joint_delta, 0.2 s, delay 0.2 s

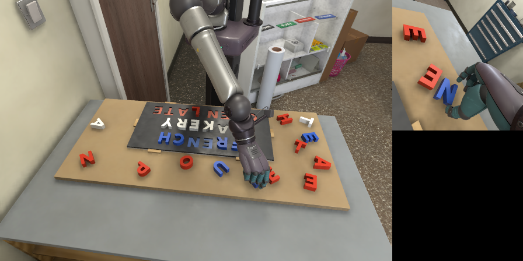R joints -13 76 42 65 -59 19 10, 588 434 51, 0 0 -100, 55 83 0, 39, tips 15 9 125, 15 83 126, 6 44 74, -10 40 66, -21 39 60. Torso joints 778. Base. Camera 1029 491 682, -60 -36 -71, -50 86 -2

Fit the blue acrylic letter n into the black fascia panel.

R495511492494497490502492t500505500i500493500m500500500r500500500l500500500 B500500500
